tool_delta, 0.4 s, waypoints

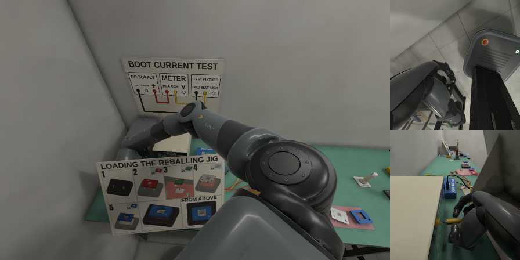R -122 635 391, 26 82 50, 91 -4 -41, 5, tips 17 31 107, 25 61 109, 6 44 71, -13 40 63. L -200 721 -197, 92 39 -4, 38 -85 36, 29, tips 17 -15 108, 27 -77 109, 6 -44 75, -13 -40 67. Base. Head -43 45. Camera 1445, 0 70 71, 100 0 0

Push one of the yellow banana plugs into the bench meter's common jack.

R484510495500500500505t500497500i500502500m500500504r500500504 L500500500500500500501t500500500i500500500m500500500r500500500 B500500500 E501500
